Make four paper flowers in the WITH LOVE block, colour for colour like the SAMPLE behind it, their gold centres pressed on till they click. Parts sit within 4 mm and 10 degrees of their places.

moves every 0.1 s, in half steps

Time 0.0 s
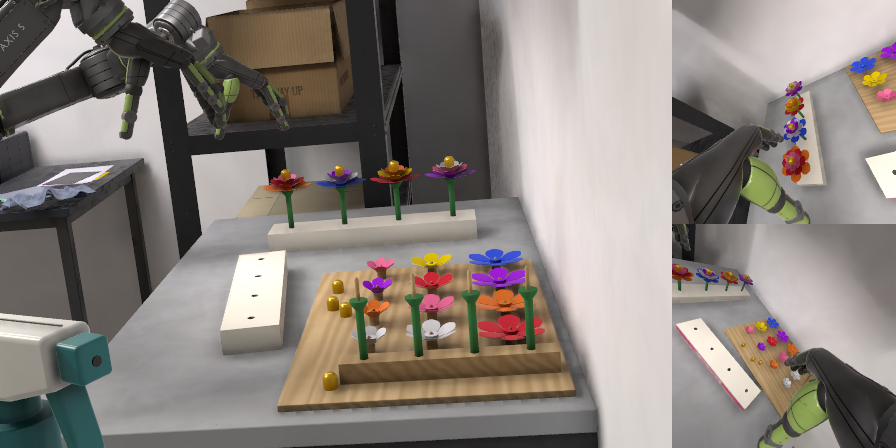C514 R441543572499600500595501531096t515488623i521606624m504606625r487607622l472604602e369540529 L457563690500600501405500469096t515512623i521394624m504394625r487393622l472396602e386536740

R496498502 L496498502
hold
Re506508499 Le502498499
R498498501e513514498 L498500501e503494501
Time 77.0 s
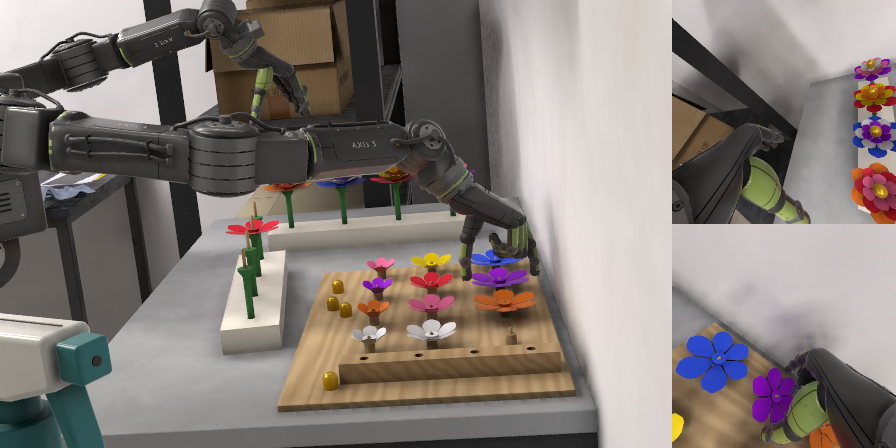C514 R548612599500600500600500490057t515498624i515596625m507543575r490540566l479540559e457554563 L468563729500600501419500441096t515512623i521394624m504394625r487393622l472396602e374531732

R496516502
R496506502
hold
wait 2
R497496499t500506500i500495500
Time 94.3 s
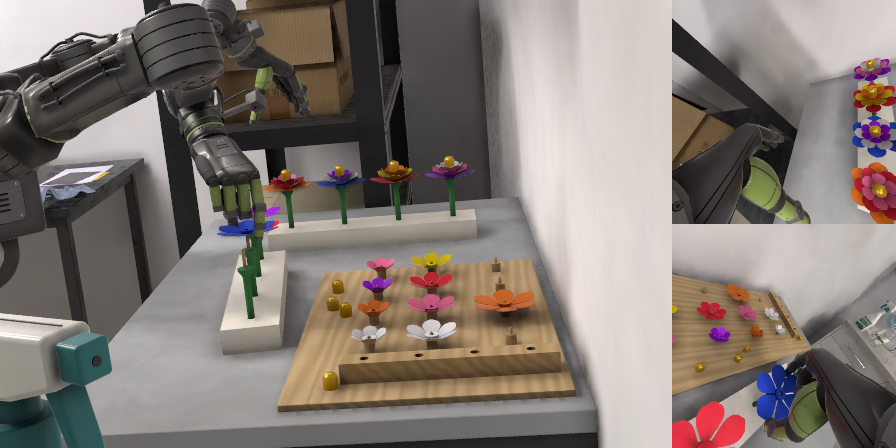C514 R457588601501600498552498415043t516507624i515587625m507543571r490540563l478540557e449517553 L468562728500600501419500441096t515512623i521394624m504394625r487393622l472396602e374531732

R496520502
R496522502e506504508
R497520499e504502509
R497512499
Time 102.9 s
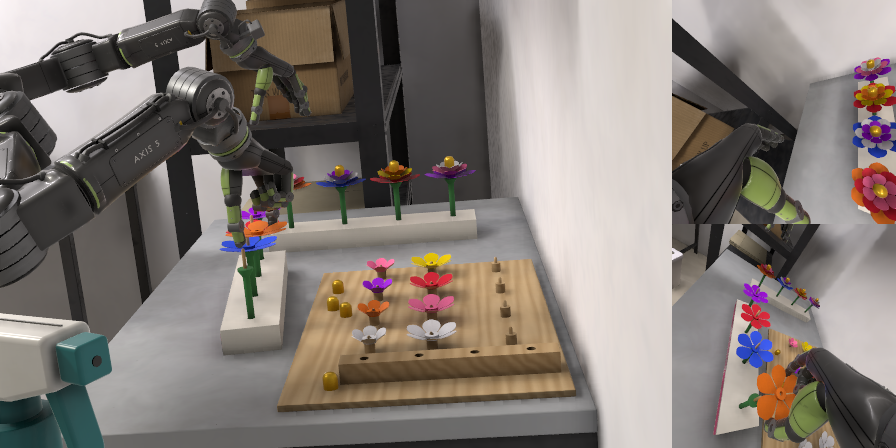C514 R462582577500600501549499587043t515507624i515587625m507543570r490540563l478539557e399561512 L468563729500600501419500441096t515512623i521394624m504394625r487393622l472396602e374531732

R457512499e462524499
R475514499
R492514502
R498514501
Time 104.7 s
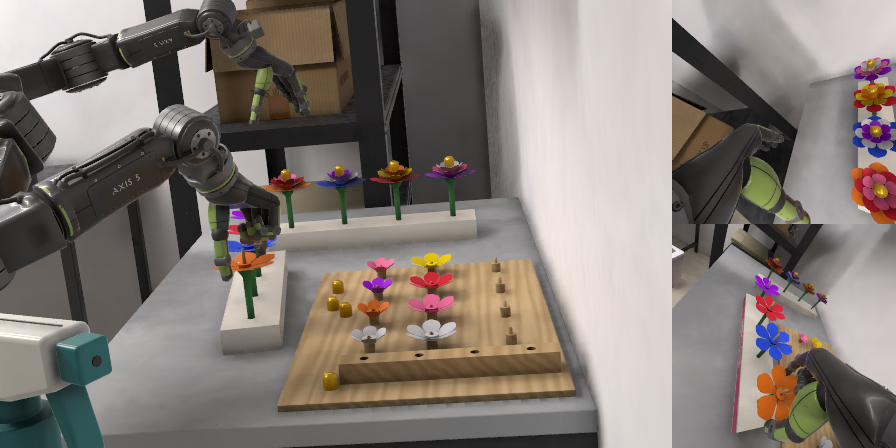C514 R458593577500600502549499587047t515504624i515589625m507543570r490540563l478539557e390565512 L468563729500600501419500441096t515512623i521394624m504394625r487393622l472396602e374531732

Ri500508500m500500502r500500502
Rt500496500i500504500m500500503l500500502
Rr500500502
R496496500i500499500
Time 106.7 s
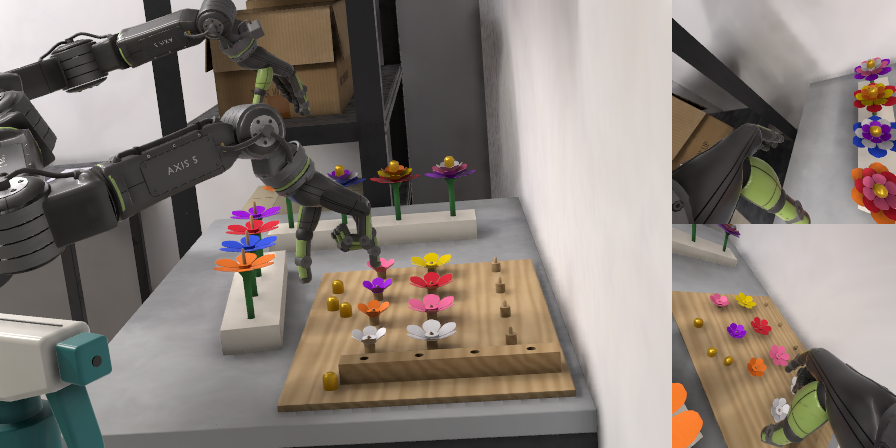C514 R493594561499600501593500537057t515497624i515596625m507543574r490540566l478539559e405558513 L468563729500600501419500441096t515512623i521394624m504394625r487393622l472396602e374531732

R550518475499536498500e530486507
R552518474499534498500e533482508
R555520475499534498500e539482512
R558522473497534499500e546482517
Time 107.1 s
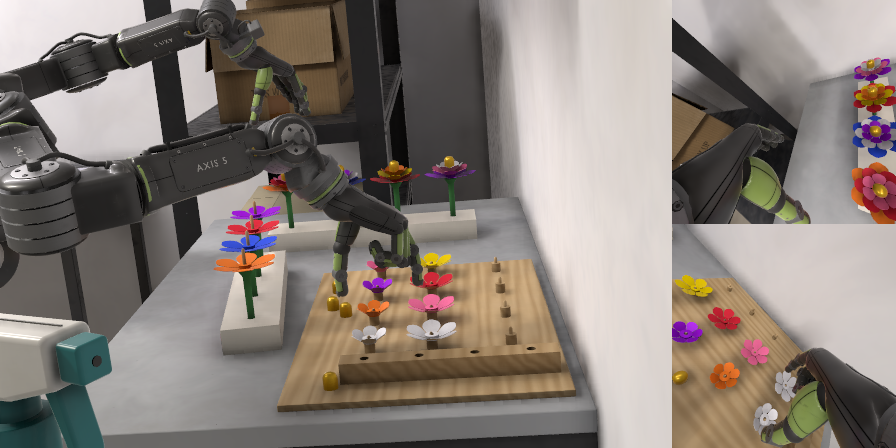C514 R505599556500600501599500511057t515497624i515596625m507543574r490540566l478539559e412555515 L468563729500600501419500441096t515512623i521394624m504394625r487393622l472396602e374531732

R562522471497534499500
R557520471499530498500
R548518476499524498500
R532510484499514498500
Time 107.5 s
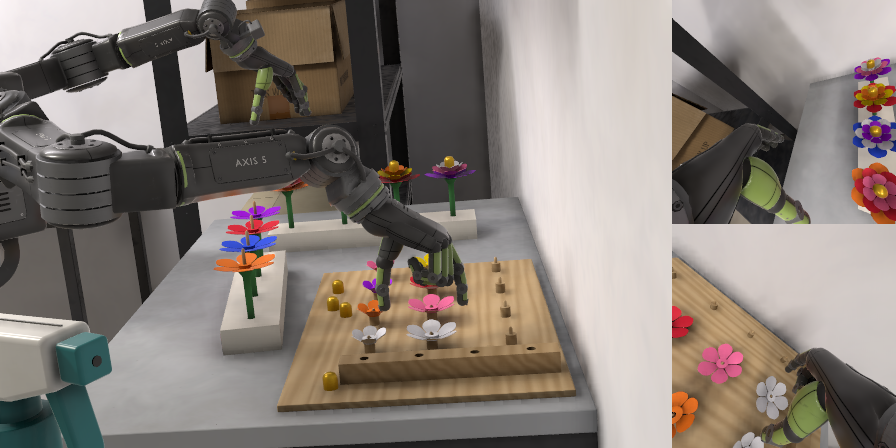C514 R517604550500600500600500491057t515497624i515596625m507543574r490540566l478539559e422550519 L468563729500600501419500441096t515512623i521394624m504394625r487393622l472396602e374531732

R512502492499506498500
hold
hold
R496496502500500500500
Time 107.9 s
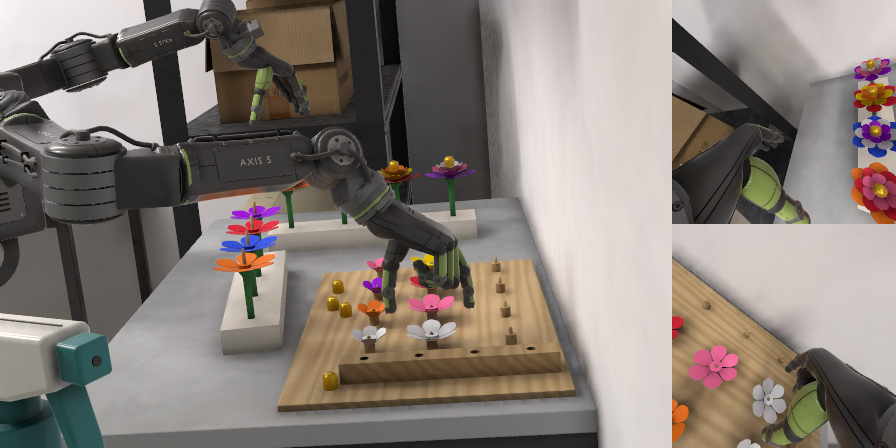C514 R518604549500600500599500490057t515497624i515596625m507543574r490540566l478539559e424549520 L468562729500600501419500441096t515512623i521394624m504394625r487393622l472396602e374531732

R498506501t500507500i500494500
R497520499500496500500
R497528499t500507500i500494500
R496528500t500506501i500495501
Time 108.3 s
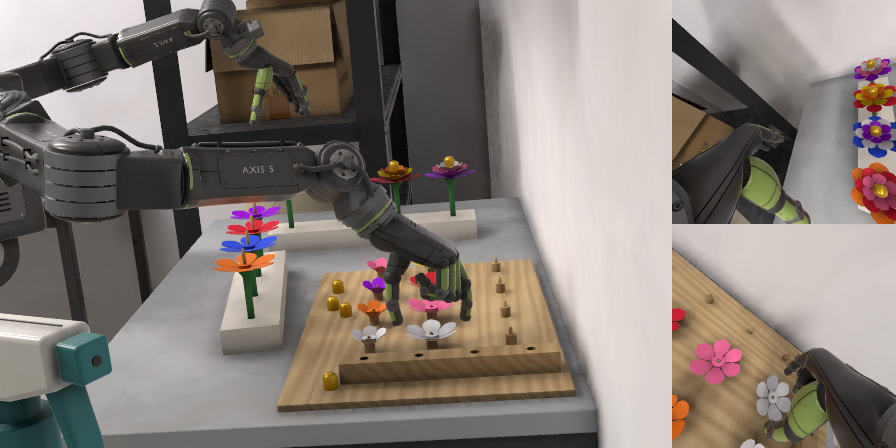C514 R518609549500600500600500491046t515505624i515589625m507543574r490540566l478539559e424549520 L468563729500600501419500441096t515512623i521394624m504394625r487393622l472396602e374531732

R496524502t500502500i500498500
R497518499
R497508499t500499500
R496502502
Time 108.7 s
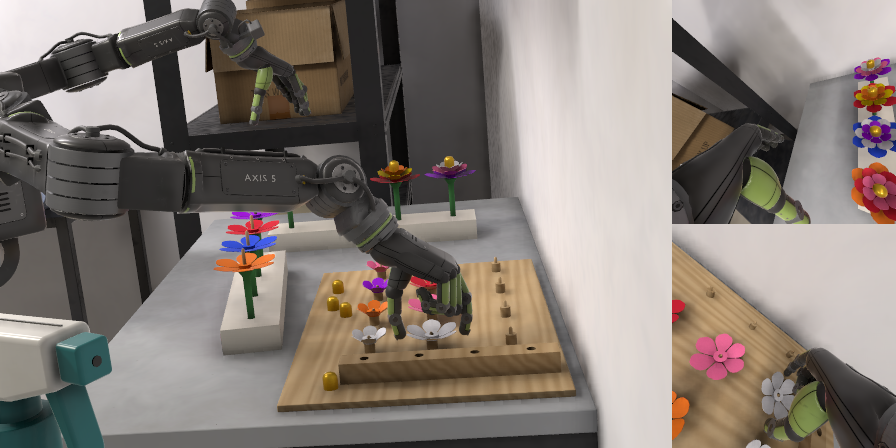C514 R518613549500600500600500491044t515506624i515588625m507543574r490540566l478539559e425548521 L468563729500600501419500441096t515512623i521394624m504394625r487393622l472396602e374531732

R496498502
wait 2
Rt500504500i500494500
R497496499
Rt500504500i500494500
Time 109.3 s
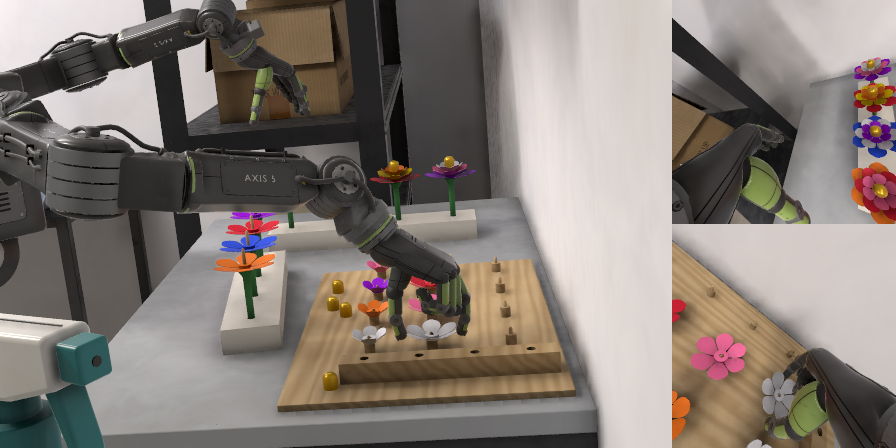C514 R518613549500600500600500491040t515509624i515583625m507543574r490540566l478539559e425548521 L468563729500600501419500441096t515512623i521394624m504394625r487393622l472396602e374531732

Rt500504500i500495500
Ri500495500
Rt500499500i500499500
Rt500502500i500498500m500500499r500500499l501500499
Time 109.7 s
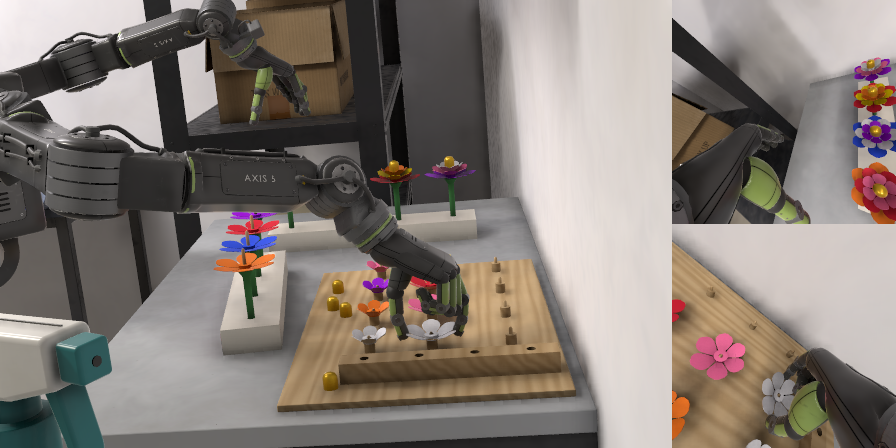C514 R518613549500600500600500491037t515510625i515580625m507543574r490540566l478539559e425548521 L468563729500600501419500441096t515512623i521394624m504394625r487393622l472396602e374531732

Rm500500498r500500498l501500498
R498494501t500503500m500500497r500500497
R498486501t500503500i500497500r500501498
R497478499l500500499
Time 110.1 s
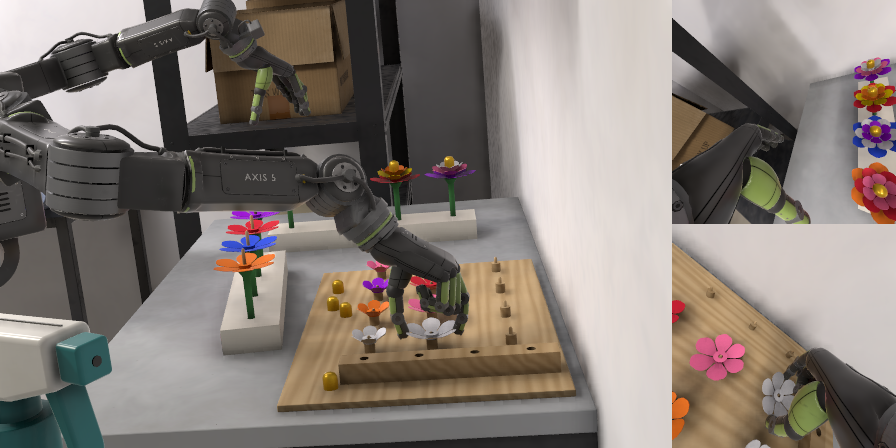C514 R518612549500600500600500491036t515510625i515579625m507543571r490540563l479540557e425548521 L468563729500600501419500441096t515512623i521394624m504394625r487393622l472396602e374531732

R497474499m500500499
R493468504500498500500
R486458512
R469452527500494500500
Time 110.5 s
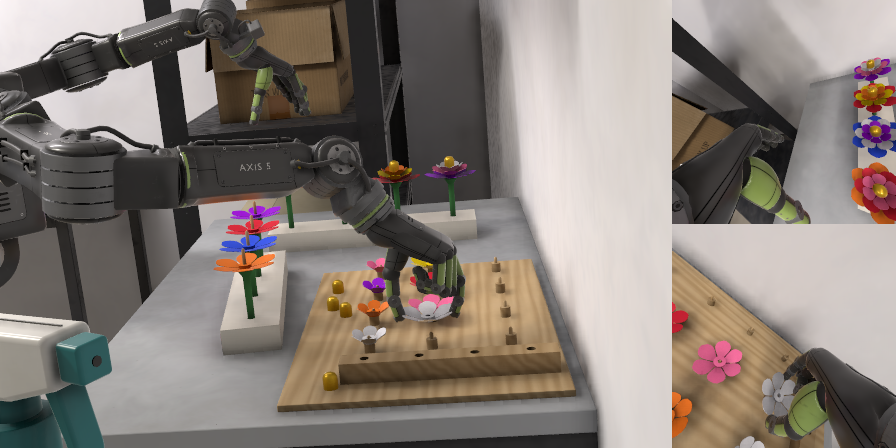C514 R517605550500600500600500492036t515510625i514579625m507543570r490541563l479540557e423549520 L468563729500600501419500441096t515512623i521394624m504394625r487393622l472396602e374531732

R447454546500486500500
R431456559500480500500
R425458564500476500500e469520487
R424458567501474502500e475518490
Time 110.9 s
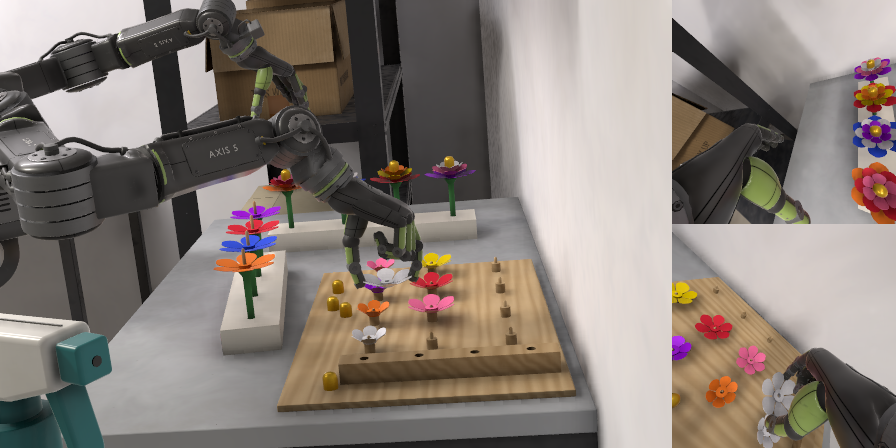C514 R504596562501600500600499506036t515510625i514579625m507543570r490541563l479540557e416552516 L468563729500600501419500441096t515512623i521394624m504394625r487393622l472396602e374531732

R424458567501472502500e479514493
R424458567501470502500e484508495
R424458567501470502500e489506496
R422464568501470502500e496506500
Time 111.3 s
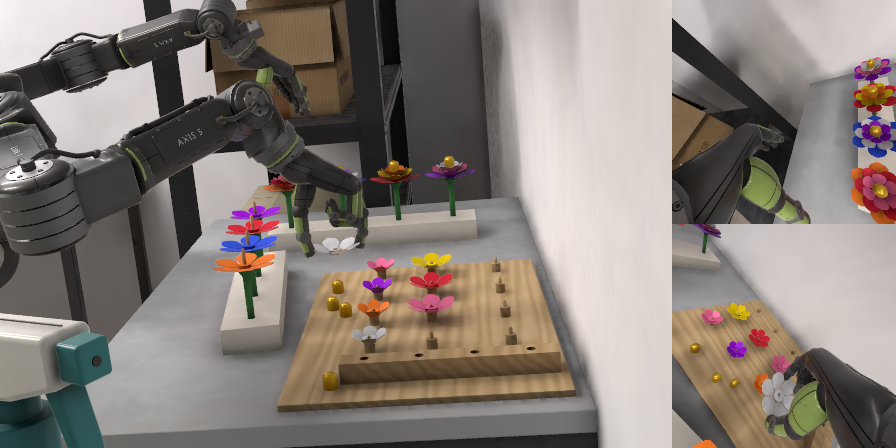C514 R488587576500600500596500527036t515510625i514579625m507543570r490541563l479540557e412555515 L468563729500600501419500441096t515512623i521394624m504394625r487393622l472396602e374531732

R421468571501470502500e500502500
R421472571501472502500e505498502
R423474570501474502500e510496502
R432478561501480502500e516494505
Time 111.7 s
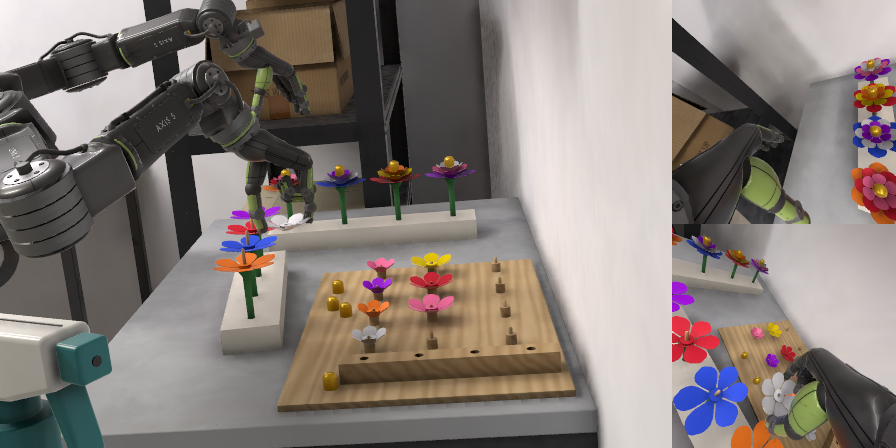C514 R471581590500600500589500546036t515510625i514579625m507543570r490541563l479540557e413555515 L468562729500600501419500441096t515512623i521394624m504394625r487393622l472396602e374531732

R445484547501486502500
R466490530500492500500
R484494513
hold
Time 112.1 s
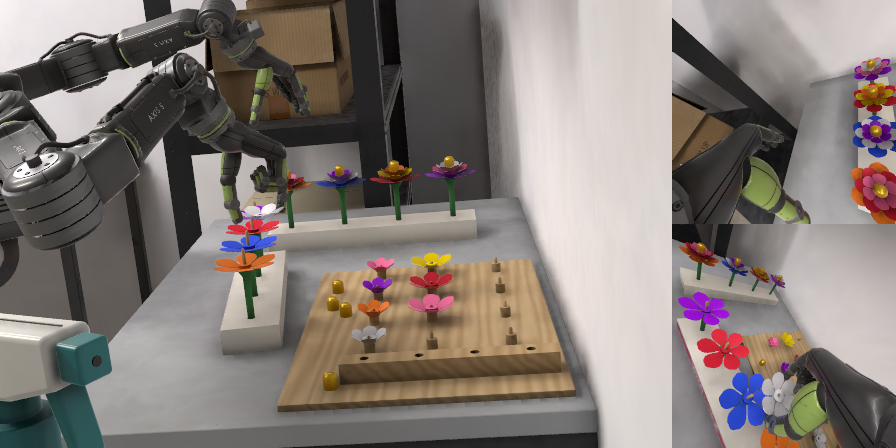C514 R464580597501600499585500552036t515510625i514579625m507543570r490541563l479540557e415553516 L468563729500600501419500441096t515512623i521394624m504394625r487393622l472396602e374531732

R497498499501500502500
hold
hold
R481502516
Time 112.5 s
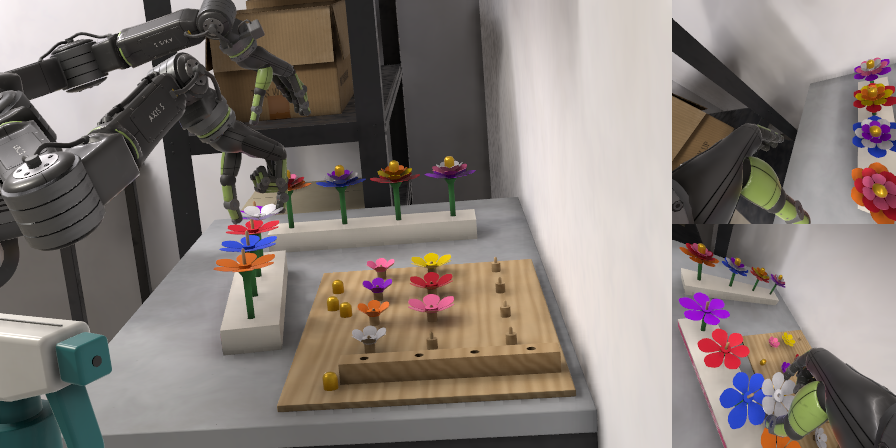C514 R464580597500600500585500552036t515510625i514579625m507543570r490541563l479540557e415553516 L468563729500600501419500441096t515512623i521394624m504394625r487393622l472396602e374531732

R468508529499498498500
R474508524
R488504513
hold
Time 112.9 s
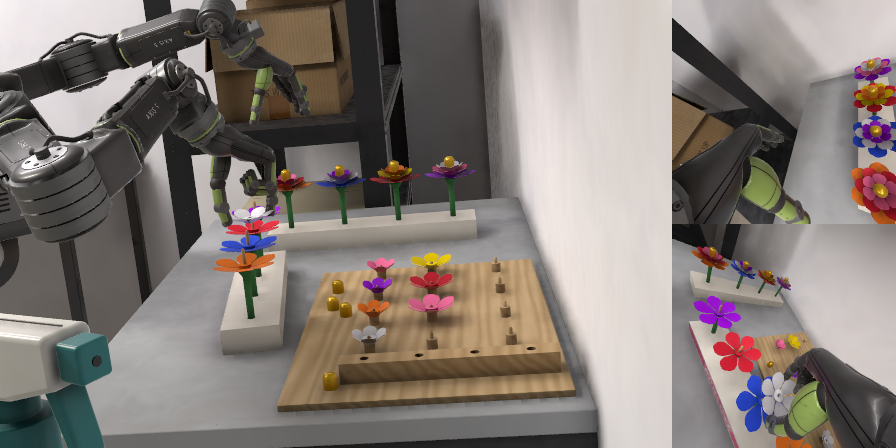C514 R459581601500600499585500553036t515510625i514579625m507543570r490541563l479540557e417552517 L468563729500600501419500441096t515512623i521394624m504394625r487393622l472396602e374531732

R497498499
hold
hold
R498496501
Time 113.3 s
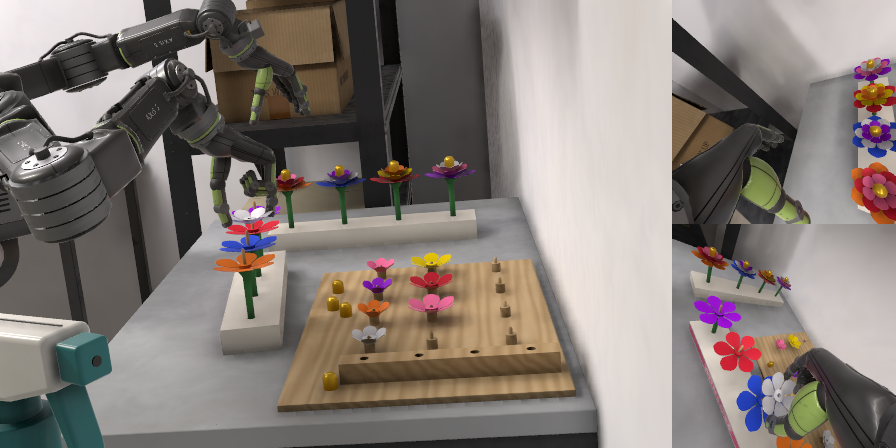C514 R459582601500600500585500553036t515510625i514579625m507543570r490541563l479540557e417552517 L468563729500600501419500441096t515512623i521394624m504394625r487393622l472396602e374531732

R503498501 B499501500
R507498501 B496503500
R512496501 B494504500
R513496500500500500500 B492506500
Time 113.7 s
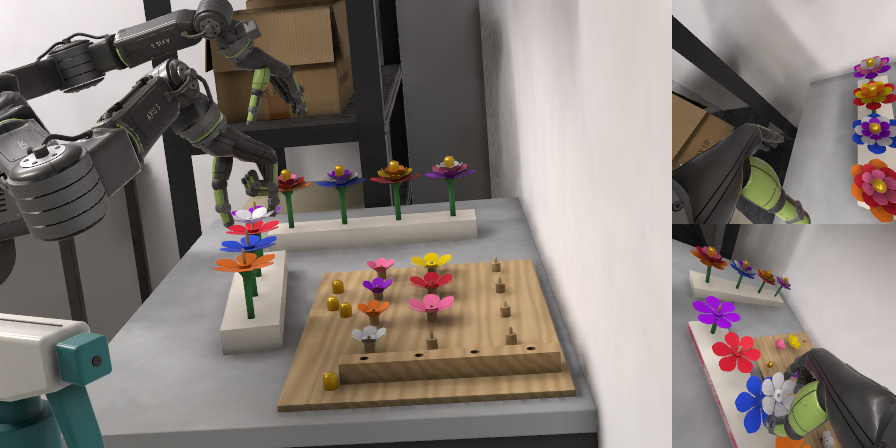C514 R460581601500600500585500553036t515510625i514579625m507543570r490541563l479540557e416551517 L466563729500600501419500441096t515512623i521394624m504394625r487393622l472396602e372531732

R520498499 B490507500
R523498502 B488508500
R525496501 B488508500
R525498501 B489508500
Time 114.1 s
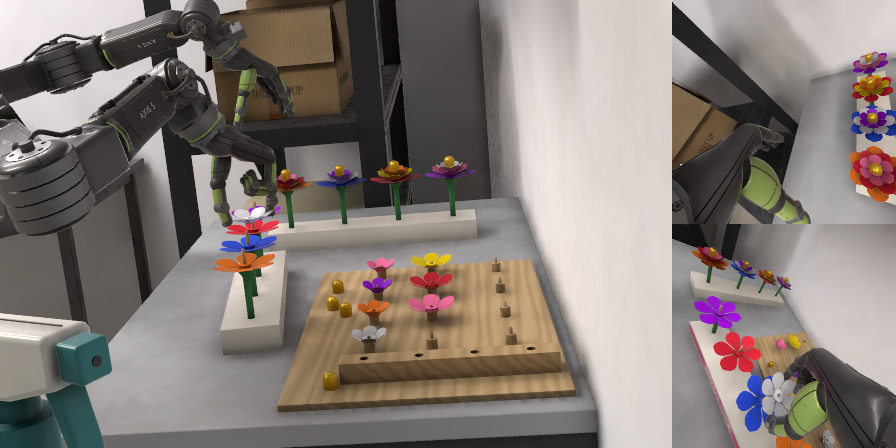C514 R459581601500600500585500553036t515510625i514579625m507543570r490541563l479540557e413550518 L459562728500600501419500441096t515512623i521394624m504394625r487393622l472396602e366531732

R522498500 B490507500
R521498501 B491506500
R516498501 B493505500
R509498500 B495504500
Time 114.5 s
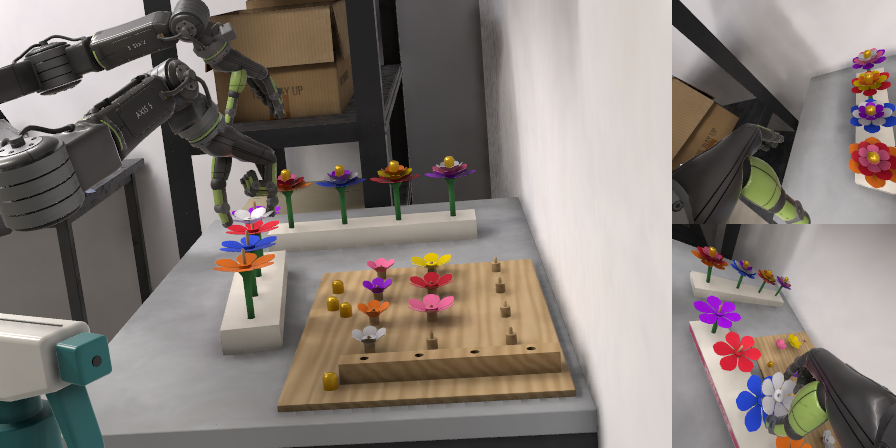C514 R459582601500600500585500553036t515510625i514579625m507543570r490541563l479540557e410548519 L455562728500600501419500441096t515512623i521394624m504394625r487393622l472396602e362531732

hold
hold
hold
hold
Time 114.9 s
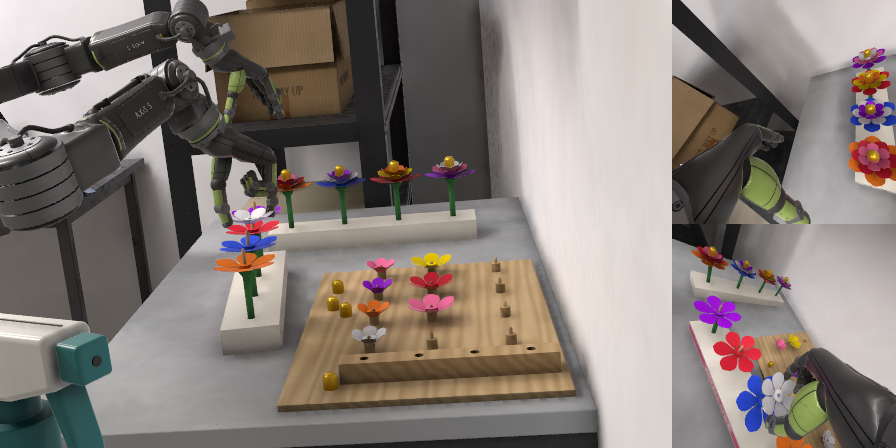C514 R460582601500600500585500553036t515510625i514579625m507543570r490541563l479540557e409548519 L455563728500600501419500441096t515512623i521394624m504394625r487393622l472396602e361531732

hold
hold
R489502505
R485506510499500498500
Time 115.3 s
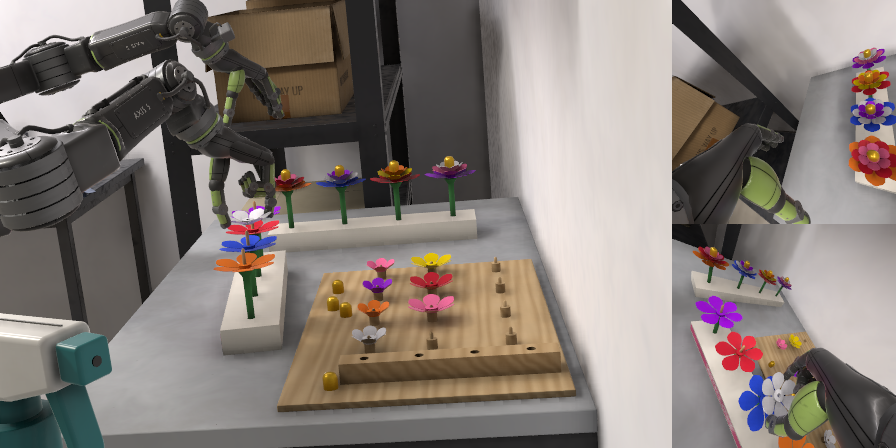C514 R458582602500600500585500553036t515510625i514579625m507543570r490541563l479540557e409548519 L455562728500600501419500441096t515512623i521394624m504394625r487393622l472396602e361531732

R487510509
R493512504
R496514500 L497498499
R497516499
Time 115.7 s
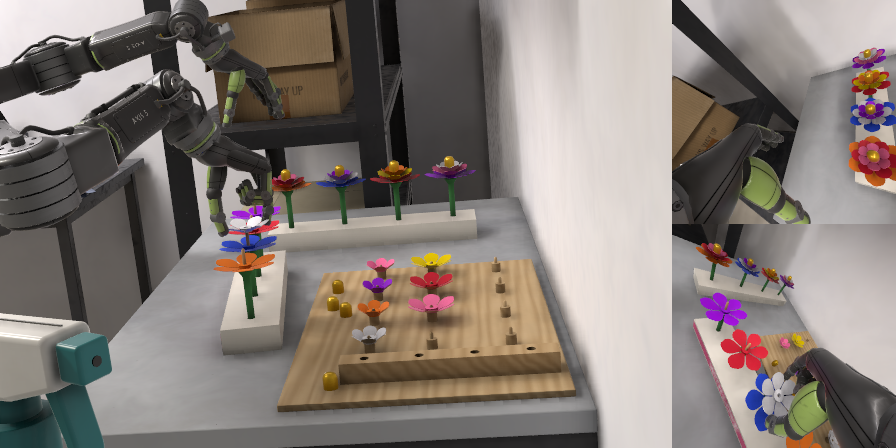C514 R457585603500600499585500553036t515510625i514579625m507543570r490541563l479540557e409548519 L455563728500600501419500441096t515512623i521394624m504394625r487393622l472396602e361531732

R498520501
R498520501
R496512500
hold
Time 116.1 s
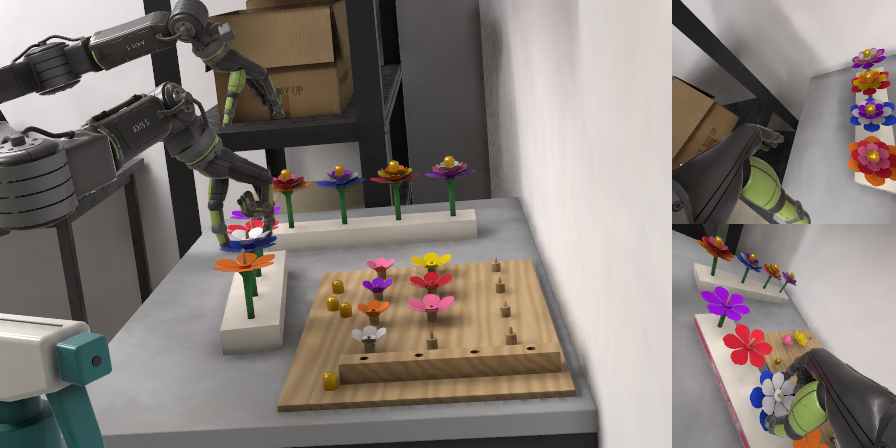C514 R457589603500600499585500553036t515510625i514579625m507543570r490541563l479540557e408548519 L455563728500600501419500441096t515512623i521394624m504394625r487393622l472396602e361531732

hold
R498498501
Ri501498500
R498496501t500501500i500499500
Rt500499500i500501500
R498492501t500496500i500503500
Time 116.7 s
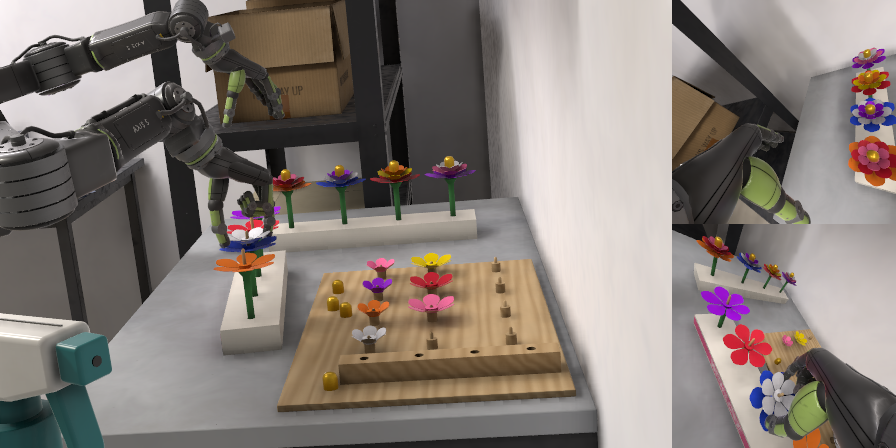C514 R457589603500600499585500553037t515510625i515580625m507543570r490541563l479540557e408548519 L455563728500600501419500441096t515512623i521394624m504394625r487393622l472396602e361531732

R498490501t500495500i500505500
R497482499t500495500i500508500m500500502r500500501l500500501
R497474499t500499500i500506500m500500503r500500502l500500502
R504468498500502500500i500503500
